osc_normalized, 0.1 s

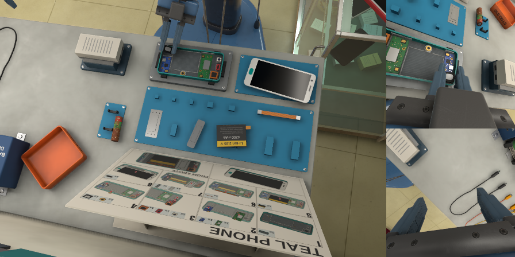R 520 -271 1046, 8 5 -100, 97 -25 7, 94. L 372 65 891, 76 -1 -65, 22 -94 27, 20. Base. Camera 698 357 1620, -20 -19 -96, -41 91 -9

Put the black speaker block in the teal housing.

[0.000, 0.000, 0.000, 0.000, 0.000, 0.000, -1.00, 0.002, -0.002, -0.019, 0.015, 0.005, 0.000, 0.60, 0.000, 0.000, 0.000]
